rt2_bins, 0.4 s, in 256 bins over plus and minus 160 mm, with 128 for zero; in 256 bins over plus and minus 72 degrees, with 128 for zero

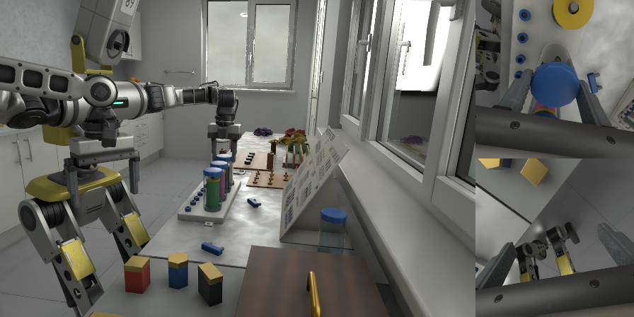R 361 -240 181, 0 0 -100, -30 -95 0, 110. L 322 290 146, 0 0 -100, 94 35 0, 58. Base. Camera 895 -660 420, -46 85 -24, 87 49 3

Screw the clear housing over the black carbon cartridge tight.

0 128 128 128 128 128 128 0 128 128 128 128 128 116 144 128 128 128
